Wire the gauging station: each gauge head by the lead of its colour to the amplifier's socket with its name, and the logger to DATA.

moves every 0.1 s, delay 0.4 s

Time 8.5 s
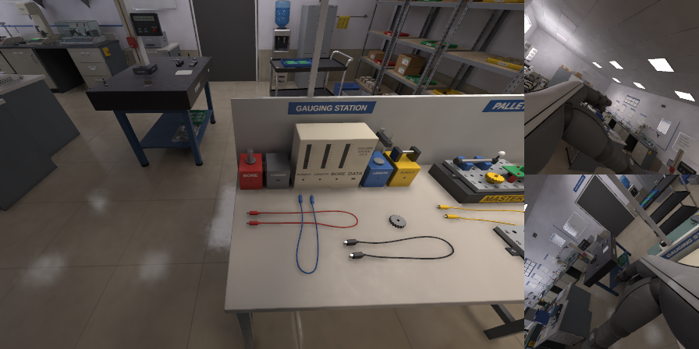C542 R502490328401507509511527596071t515488623i515605624m506543575e596534302 L393477241478504597591537519096t515512623i521394624m504394625e384538172 E494542

hold
hold
hold
hold
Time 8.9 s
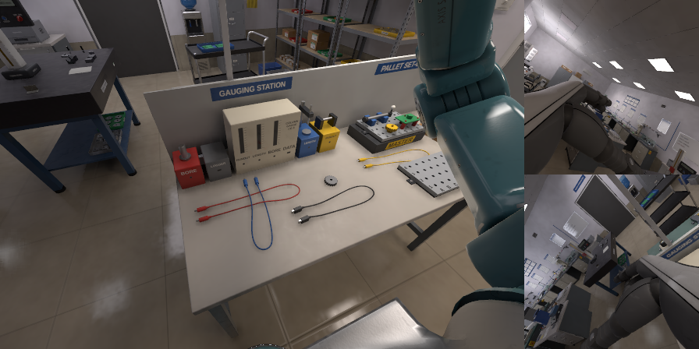C545 R475489326402507481484527595071t515488623i515605624m506543575e572533327 L394476211452504587582537544096t515512623i521394624m504394625e404537143 E478545

hold
R499500499
R497500497498498502500
R494499494495496504500
R490499491493493505500e494503501
R487497487490491507500e494506502
R484496483487489510500e492508502
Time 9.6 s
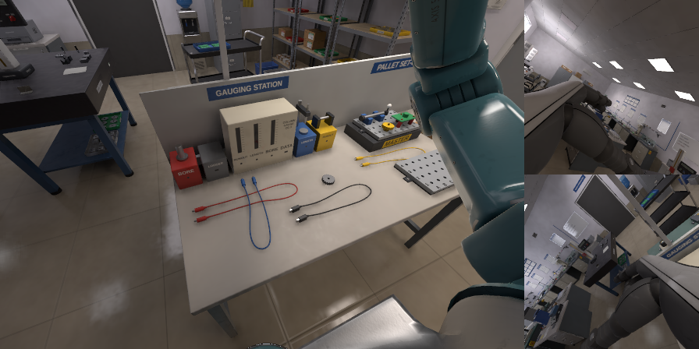C545 R474489325402507480483527595071t515488623i515605624m506543575e571533327 L394476211451504587582537544096t515512623i521394624m504394625e405537142 E478545

R483495480483486512500e490510502
R483493478479484513500e488512502
R484490476475482514500e485514502
R486487476472480515500e484517502
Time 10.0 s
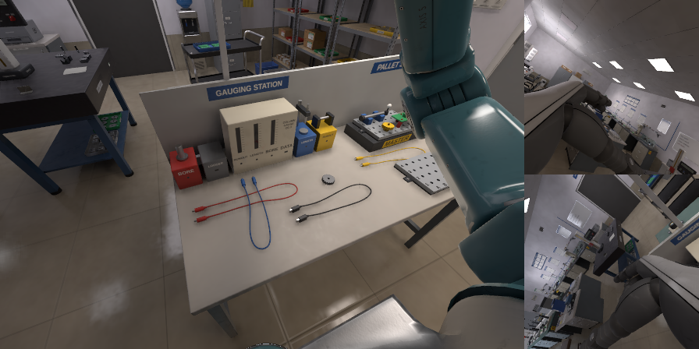C545 R470487320405495470470536588071t515488623i515605624m506543575e569534328 L394476211451504587582537544096t515512623i521394624m504394625e405537142 E478545

R488485477468478516500e483519501
R492481481464477517500e481521500
R496478485460475518500e480523499
R500477492456474518500e479525498
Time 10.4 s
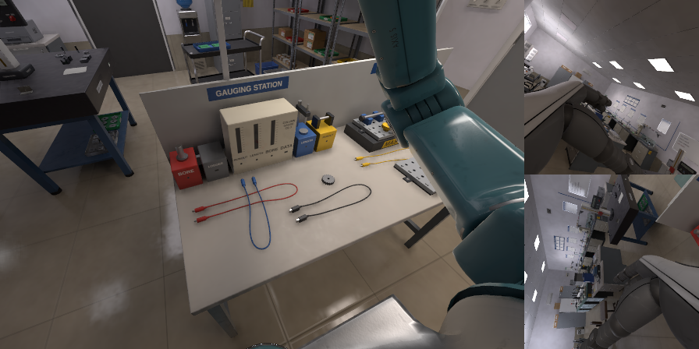C545 R463483310418466455443553563071t515488623i515605624m506543575e564539329 L394476211451504587582537544096t515512623i521394624m504394625e405537142 E478545

R504478502453472518500e479526496
R507479512451471519500e478527494
R509483523449470519500e477528491
R510490534447469520500e477530489
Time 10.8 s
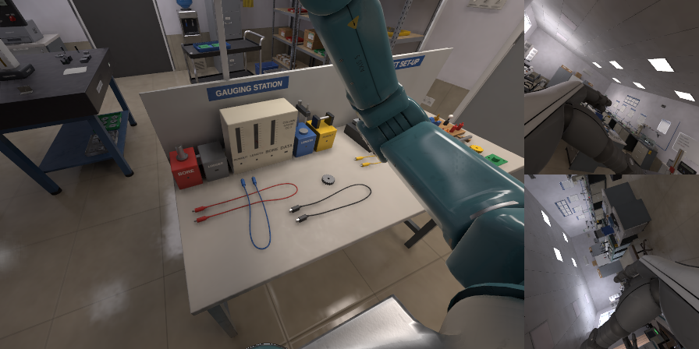C545 R462473303447425461417555508071t515488623i515605624m506543575e556547329 L394476211451504587582537544096t515512623i521394624m504394625e405537142 E478545

R510500545445468521500e477530487
R508512552443469523500e477531485
R505524558443470524500e476530482
R501538561443472525500e477529480
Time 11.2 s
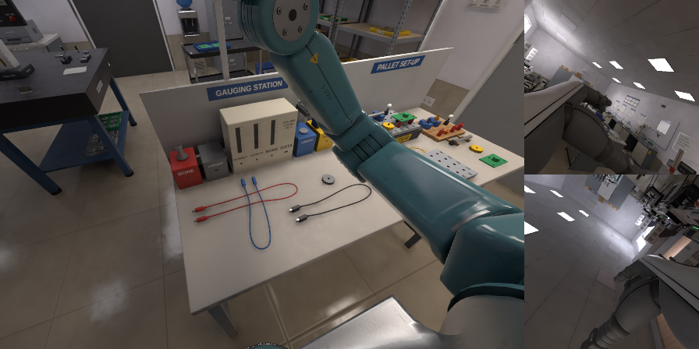C545 R466464312477403510418514445071t515488623i515605624m506543575e547558327 L394476211451504587582537544096t515512623i521394624m504394625e405537142 E478545

R498552559443474527500e478528478
R495566554443477528500e479526476
R491578546443482528500e480525475
R488586536444486528500e480523474
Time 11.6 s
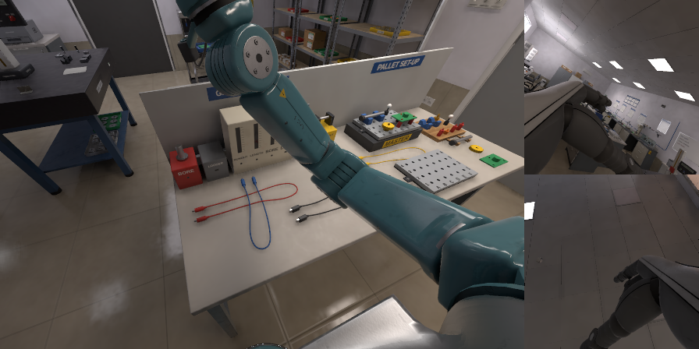C545 R469472336485433573456438435071t515488623i515605624m506543575e537570321 L394476211451504587582537544096t515512623i521394624m504394625e405537142 E478545

R487593523446490527500e481521473
R487596511447495526500e483519472
R491597500449500525500e485517472
R499596492452507524500e490518473
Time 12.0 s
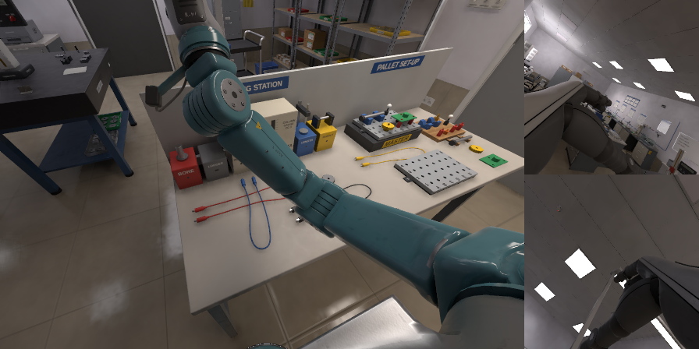C545 R465503358472498596502400499071t515488623i515605624m506543575e529581311 L394476211451504587582537544096t515512623i521394624m504394625e405537142 E478545

R511590489459514523500e498518476
R522578491468519521500e506518481
R529564494478522519500e511516484
R533552496485523515500e514515487
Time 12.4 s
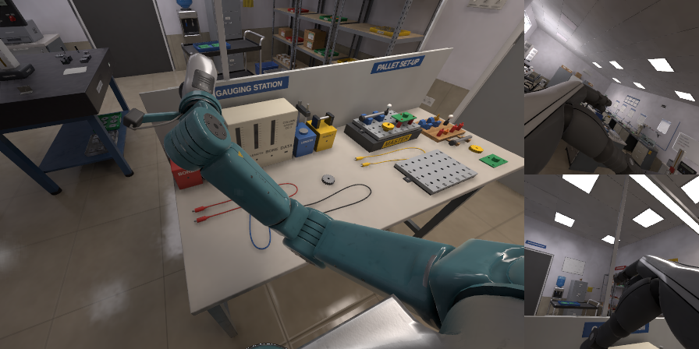C545 R460545361456550575535433565071t515488623i515605624m506543575e523590300 L394476211451504587582537544096t515512623i521394624m504394625e405537142 E478545

R534542497490523513500e514512489
R533535497494522511500e514511491
R530530496497519509500e513510492
R527524496498516506500e512508493
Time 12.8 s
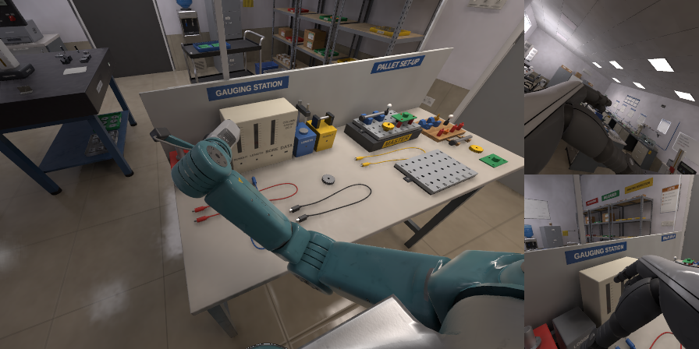C545 R469576357457565562567478570071t515488623i515605624m506543575e525598291 L394476211451504587582537544096t515512623i521394624m504394625e405537142 E478545

R522519496499514505500e509506494
R518514497500512504500e507504496
R513511497500508503500e506503497
R508506498500505502500
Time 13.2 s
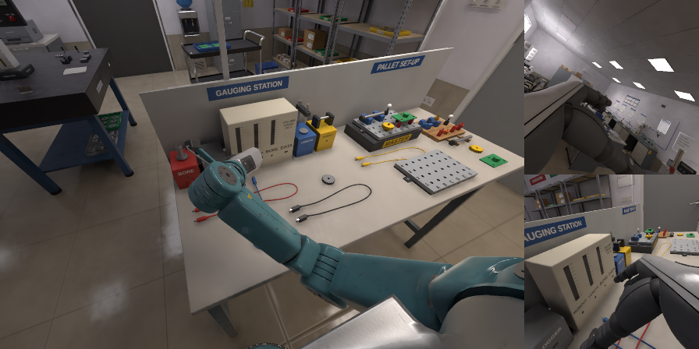C545 R483590356466564568587494549071t515488623i515605624m506543575e531603286 L394476211451504587582537544096t515512623i521394624m504394625e405537142 E478545

hold
R501501500
hold
hold
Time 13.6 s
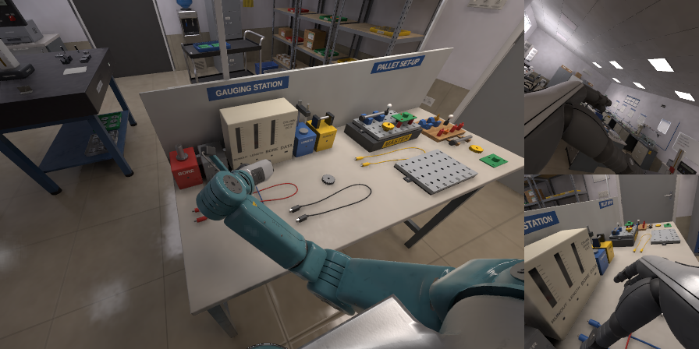C545 R490596355472563572593499536071t515488623i515605624m506543575e535605284 L394476211451504587582537544096t515512623i521394624m504394625e405537142 E478545

R500501500i500497501
R499508502t500506501i500490501
R498517505t500511501i500485500
R497528508t500512501i500487496
R496537510t500511499i500488488
R495541511t500510494i501488484e505503497
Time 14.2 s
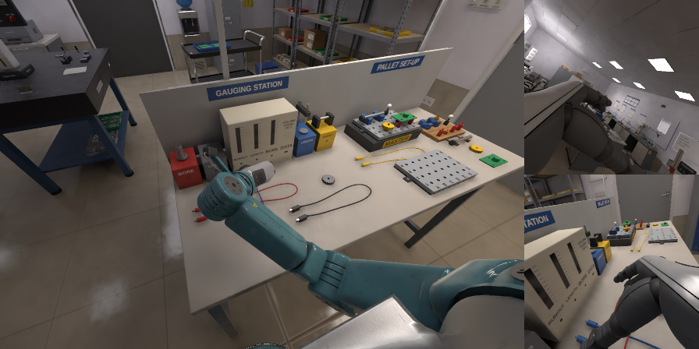C545 R491596355473563573594500534071t515488623i515605624m506543575e535605284 L394476211451504587582537544096t515512623i521394624m504394625e405537142 E478545

R495540511t500512485i501489487
R497531509t500511484i501490494
R498521505t501510488i501491499
R499510502t501511495i500495500
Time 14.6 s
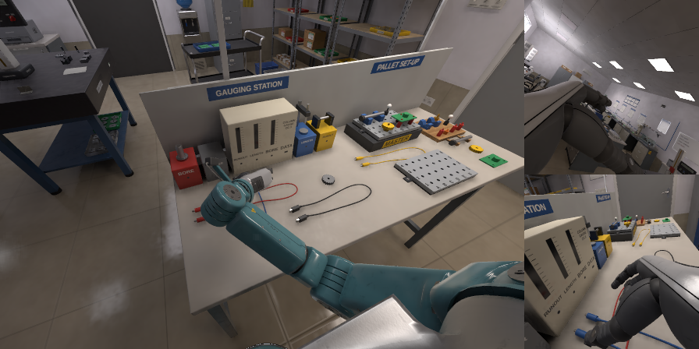C545 R490607358473563573594500534048t515501624i515585620m506543575e536607281 L394476211451504587582537544096t515512623i521394624m504394625e405537142 E478545

Rt501510498i500495500
Rt500503500i500497500
R500500500
Rt501500500
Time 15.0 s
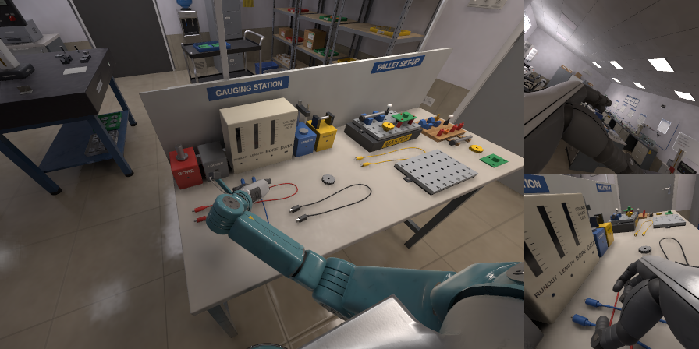C545 R488620361473563573594500534026t516516608i517571608m506543575e537607281 L394476211451504587582537544096t515512623i521394624m504394625e405537142 E478545

Rt501503500
R498502504499501499500t500502500
R493505509498502499500t500503499i501496499m500500499e491493510
R488509516497503499500t500502500i500500499e487487520
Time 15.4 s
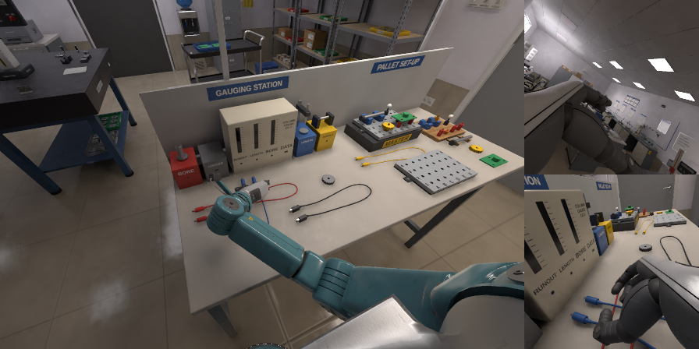C545 R488621361473563573594500534016t517524607i517567608m506543575e537607281 L394476211451504587582537544096t515512623i521394624m504394625e405537142 E478545

R484514522496504499500i500501500e481480528
R482516525496505499500e477475530
R482516524496505499500m500500501e474471528
R487516519497503499500e478474522
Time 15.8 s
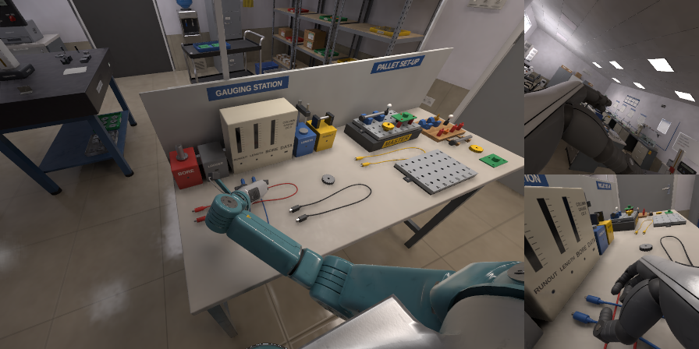C545 R487622363475564573594500533013t517526607i517566608m506543574e535606283 L394476211451504587582537544096t515512623i521394624m504394625e405537142 E478545

R493515511e487482514
R500512505499500500500e497492508
R503506503e503498506
R506503502499500500500e506501505
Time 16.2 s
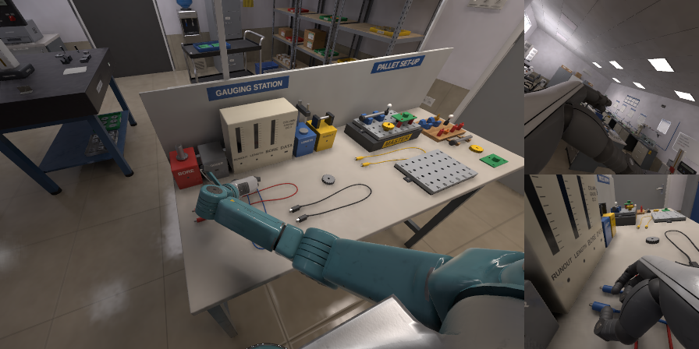C545 R481628371480567571596500527012t517527607i517567608m506543574e526596294 L394476211451504587582537544096t515512623i521394624m504394625e405537142 E478545

R506502501e507501504
R504503501t500505500i500495500e505499504
R500505501e500497503
R499506501i500495500e498497502
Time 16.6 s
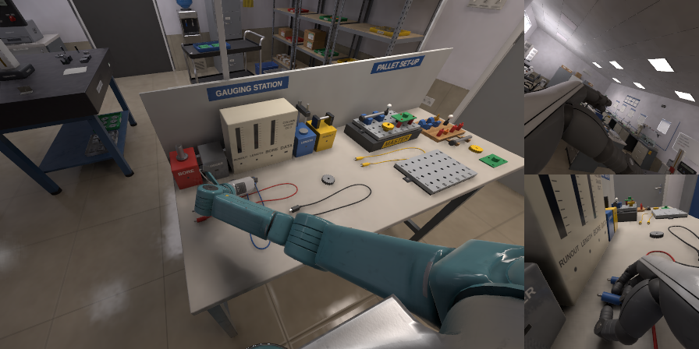C545 R479633376482569570597499525012t517527607i517567608m506543574e523591298 L394476211451504587582537544096t515512623i521394624m504394625e405537142 E478545

R499505500i500501500m500501501e500498502
R500504500t500501500i500502500e502499503
R501503499t500501500e502499503
Rt500502500e502499502
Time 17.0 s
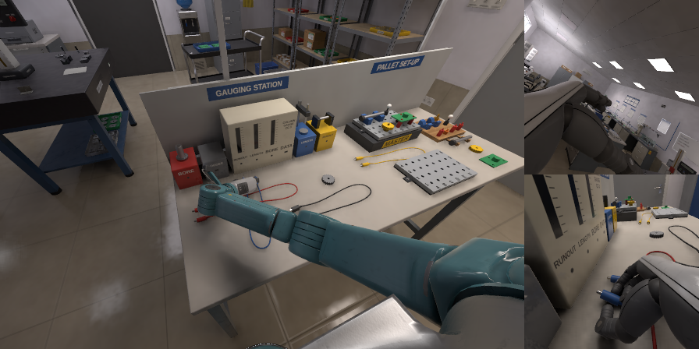C545 R480634376482569570597499525009t517530607i518564608m506543574e525591300 L394476211451504587582537544096t515512623i521394624m504394625e405537142 E478545

Rt500503500
Rt499503500
hold
hold
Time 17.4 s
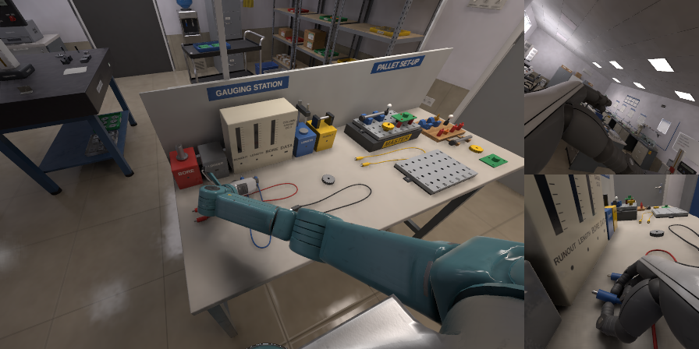C545 R480635376482569570597499526005t518533607i518564608m506543573e525590301 L394476211451504587582537544096t515512623i521394624m504394625e405537142 E478545

Rt500500498i500497499
Rt500505496i501492497m500500498
R501502500t501511493i502487494m500500497
Rt501512494i502488494m500500497
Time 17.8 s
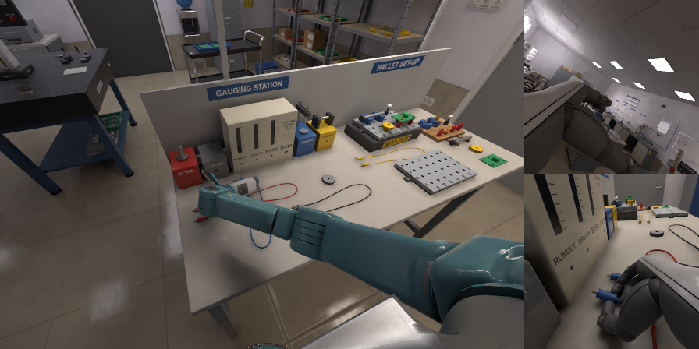C545 R480635376482569570597500526003t518536607i518564608m506544573e525590302 L394476211451504587582537544096t515512623i521394624m504394625e405537142 E478545

Rm500500497
Ri502489495m500500497
Rm500500497
Rt501512494m500500497
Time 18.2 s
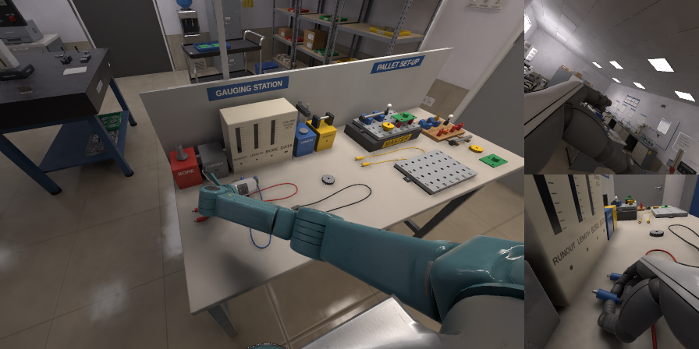C545 R480635376482570570597499525000t518537605i518560606m506544572e525590302 L394476211451504587582537544096t515512623i521394624m504394625e405537142 E478545

hold
Rt501513493i502487494m500500497
R500495499t502514492i503486493m500500497
R501488497
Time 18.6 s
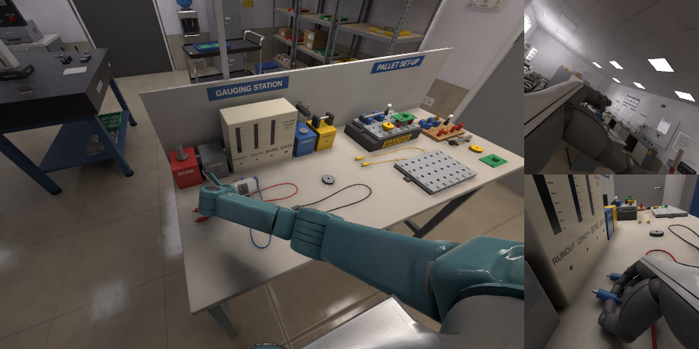C545 R480635376482569570597499525000t518537605i518560606m506544568e525590302 L394476211451504587582537544096t515512623i521394624m504394625e405537142 E478545

R504477497t501512494i502488494m500501498
R508470497t501508496i499492496
R519468499498500500500t501506497i499494497
R532471503496499499500t501507496i501492496
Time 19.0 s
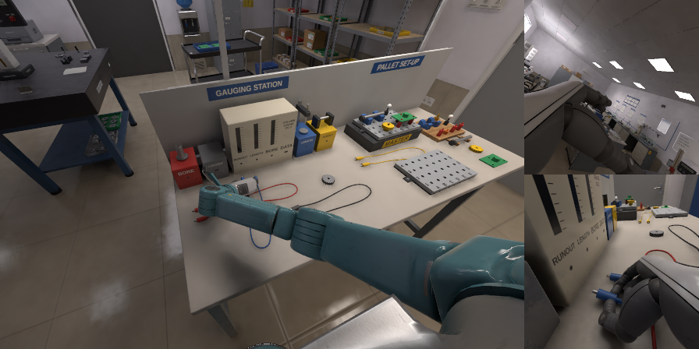C545 R480634376482570570597499526000t518537605i518560607m506544564e526590302 L394476211451504587582537544096t515512623i521394624m504394625e405537142 E478545

R543476507495499498500t501510494i501491495e543500513
R547480509495499498500t502512493i502489494e544497512
R549483512495499498500e544495510
R549487514495498498500t501507497i501493497e542494507
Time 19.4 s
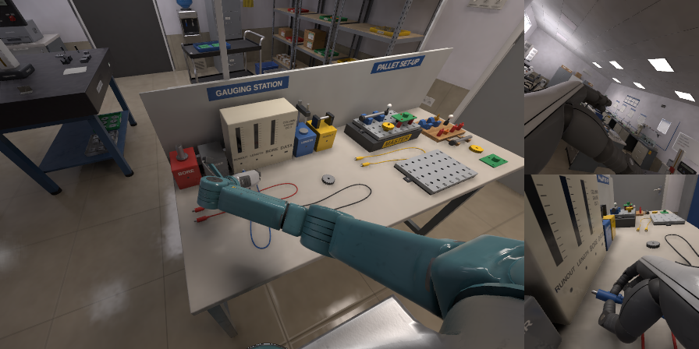C545 R484623374482570569597500526001t518537606i518560607m506545563e533591304 L394476211451504587582537544096t515512623i521394624m504394625e405537142 E478545

R549491517494498498500t501506497i501494497e540493505
R549495519494499499500e537492504
R547499520494499499500e534491502
R546503521495499498500e531491501
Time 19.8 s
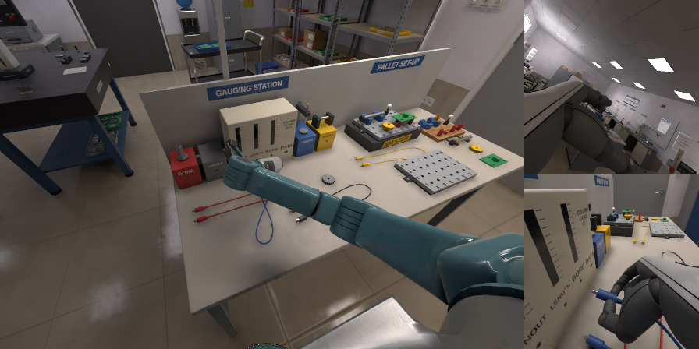C545 R503615378482575563596500528000t518537605i518560607m506545563e551590309 L394476211451504587582537544096t515512623i521394624m504394625e405537142 E478545

R543507522495498498500e526491500
R540511523495498498500e521492500
R537514523495499499500i501493497e515492500
R533518522496499499500e510494501
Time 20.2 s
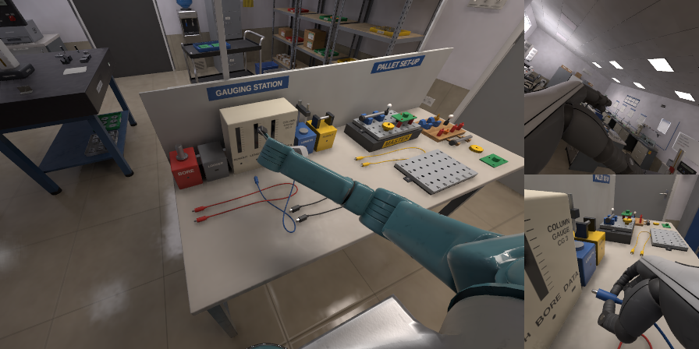C545 R521612384482580557596500530001t518537606i518560607m506545563e566587311 L394476211451504587582537544096t515512623i521394624m504394625e405537142 E478545

R525519521497499499500t501509496i502491496
R517518521498499499500t501511495i502490495
R507514518t501512494i502488494
R500510513t501514492i502487492
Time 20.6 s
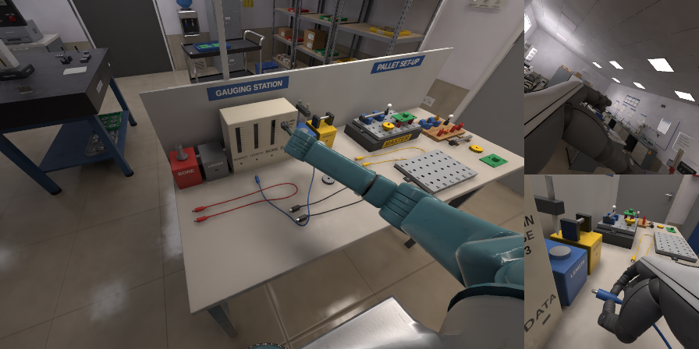C545 R540617394483585550595500532001t518537605i518560607m506545563e575583311 L394476211451504587582537544096t515512623i521394624m504394625e405537142 E478545

R497505507
Rt501509495i502491495
Rt501506497i501494497
hold
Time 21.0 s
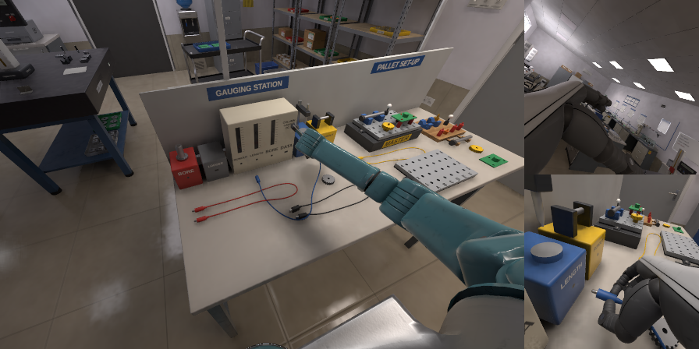C545 R548624403483587546594500533000t518537605i518560607m506545563e574582312 L394476211451504587582537544096t515512623i521394624m504394625e405537142 E478545

hold
R499500505499500500500t501508496i502492496
R498500510498499499500t501511495i502490495
R496499512498499499500t501511494i502489494
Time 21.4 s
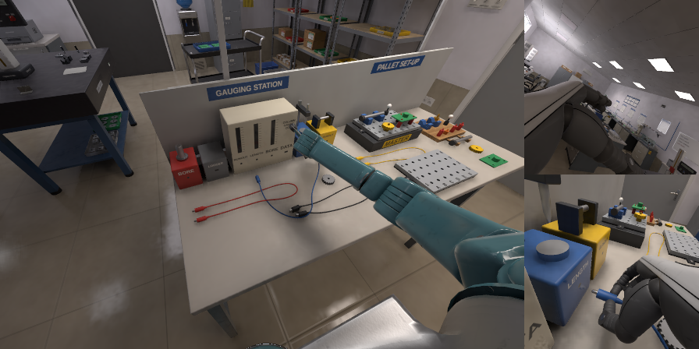C545 R547625405483587547594500533001t518537605i518560607m506545563e572582313 L394476211451504587582537544096t515512623i521394624m504394625e405537142 E478545

R496499511498499499500
R497499509
R498500506
R498500505
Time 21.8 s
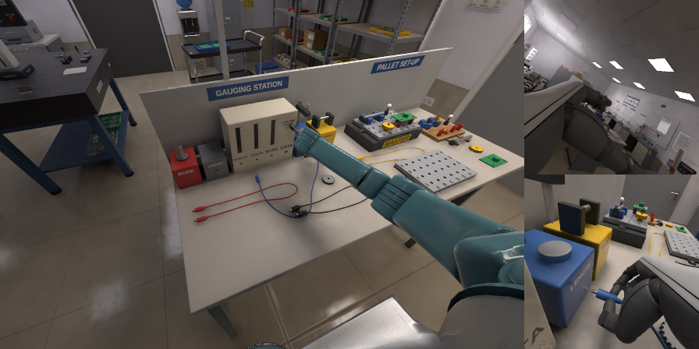C545 R547625406484588545594500534000t518537605i519560607m506545563e570581314 L394476211451504587582537544096t515512623i521394624m504394625e405537142 E478545

R496500506501500500500t503514493i503487493
R493499507501501501500t503516491i503484491
R492499508501502501500t504518489i502482489
R491498508t505520487i501480487
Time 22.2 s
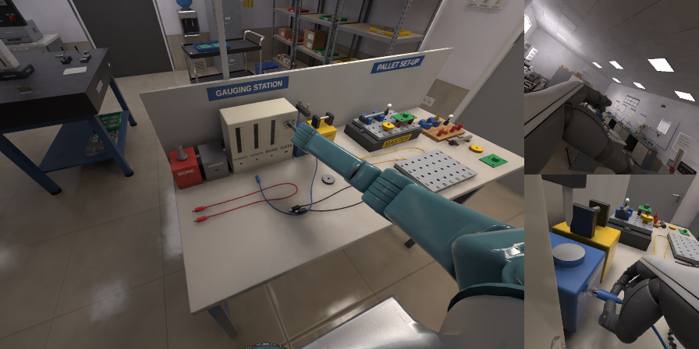C545 R546625410484589543594500534000t518537605i518560607m506545563e566579317 L394476211451504587582537544096t515512623i521394624m504394625e405537142 E478545

R490498509502501501500t507522485i503478486
Rt507523484i504477485
Rt507523484
R493498507
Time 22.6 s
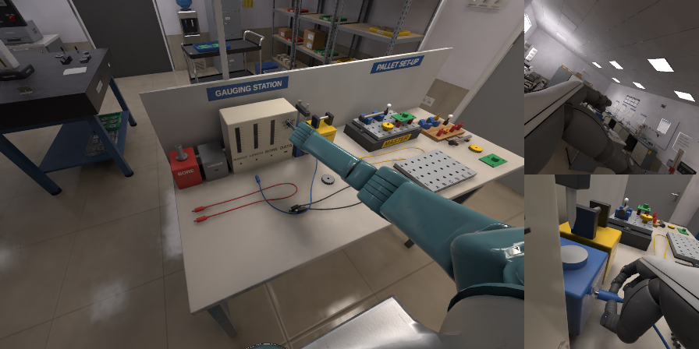C545 R545626411485588544595500533000t516538605i521560606m506545563e563578318 L394476211451504587582537544096t515512623i521394624m504394625e405537142 E478545

hold
hold
R496499503500499500500
R498500501500500500500
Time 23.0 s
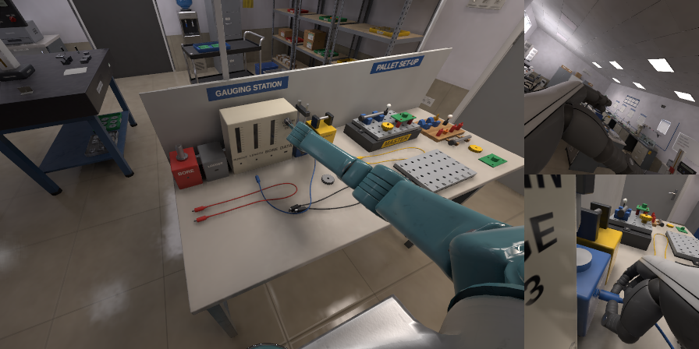C545 R544625413485587546595500531000t515539604i518560606m506545563e560578319 L394476211451504587582537544096t515512623i521394624m504394625e405537143 E478545

R500500499
R501501498
hold
R501501499t505522485i505479487
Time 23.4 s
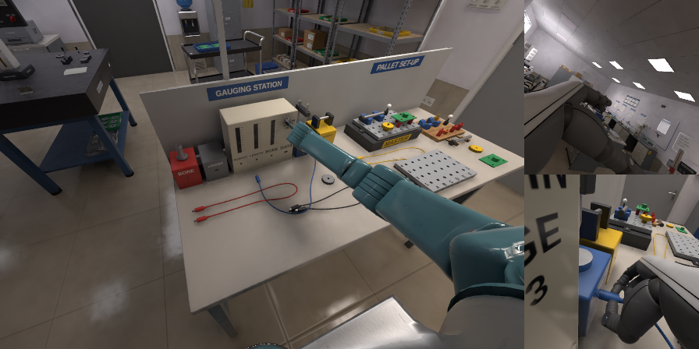C545 R544625413485588546595500530000t515539604i518560606m506545563e561578318 L394476211451504587582537544096t515512623i521394624m504394625e405537143 E478545

Rt504518488i504482490m500501499
Rt503515491i503485493m500501498
Rt503514491i503486493
Rt504518488i504482490m500499500
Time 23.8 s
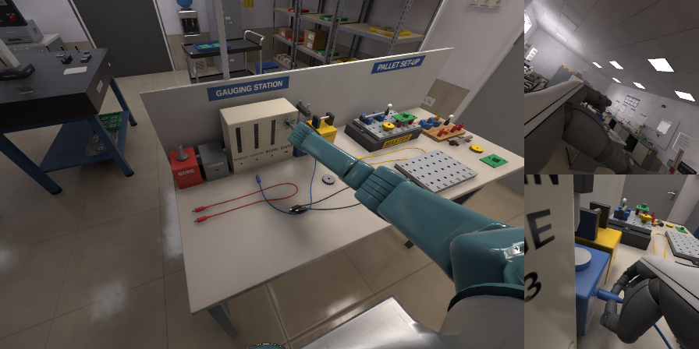C545 R544625412485587546595500530000t516538605i518560606m506545562e562578318 L394476211451504587582537544096t515512623i521394624m504394625e405537142 E478545

R500501500t504521486i504480488
R500501501t502511494i502489495m500500501
Rt500500501i500500501m500501500
Rt500499500i500501500
Rt500499500i500502500
Rt500498500
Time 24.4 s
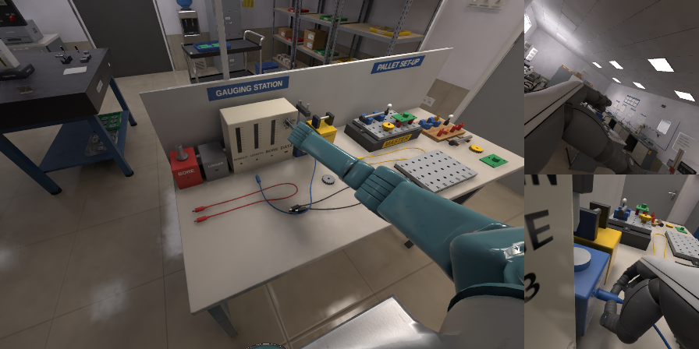C545 R544625412485588546595500530000t516538605i518559606m506545561e562578318 L394476211451504587582537544096t515512623i521394624m504394625e405537142 E478545

Rt500497500i499502500
Rt501493501i499505500m500499505
Rt501493501m500497507
Rt501496501i500502501m500500507
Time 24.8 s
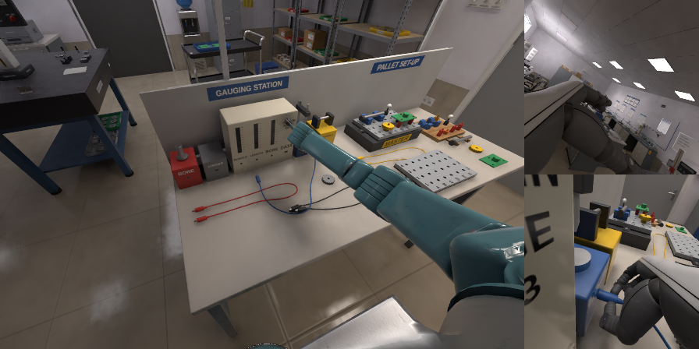C545 R544625412485588546595500530003t516535606i518561607m506546561e562578318 L394476211451504587582537544096t515512623i521394624m504394625e405537142 E478545

Rt501499500m500500506
R501496498m500500506
R503490494
R501484487
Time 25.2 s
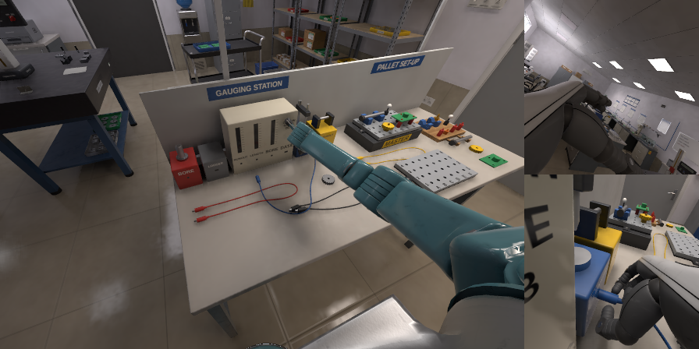C545 R544626412485588546595500530011t517528606i517566607m506544567e562578318 L394476211451504587582537544096t515512623i521394624m504394625e405537142 E478545

R496479480502501501500e522503493
R486482472505501502500
R475489466509502502500
R468495462511502503500
